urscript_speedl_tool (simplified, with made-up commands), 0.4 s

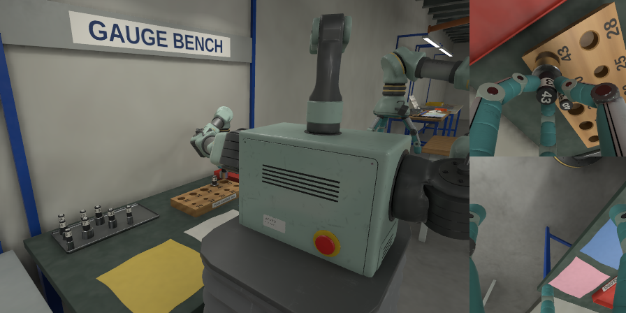R 465 191 832, 0 100 0, -75 0 66, 142, tips 0 -82 147, 71 41 147, -71 41 147. L -53 394 1287, 0 100 0, 75 0 -66, 18, tips 0 16 146, 16 -9 146, -14 -8 146. Base. Camera 1372, 0 26 97, 100 0 0

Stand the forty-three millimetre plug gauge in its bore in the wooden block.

right: speedl(in_tool([0.000, 0.000, 0.000, 0.00, 0.00, 0.00]), a=5)
right: rq_move(0)
right: set_thumb([0.000, 0.000, 0.000])
right: set_index([0.000, 0.000, 0.000])
right: set_middle([0.000, 0.000, 0.000])
left: speedl(in_tool([0.001, 0.001, 0.012, 0.00, 0.00, 0.00]), a=5)
left: rq_move(250)
left: set_thumb([0.000, 0.000, 0.000])
left: set_index([0.000, 0.000, 0.000])
left: set_middle([0.000, 0.000, 0.000])
set_base([0.000, 0.000, 0.000])
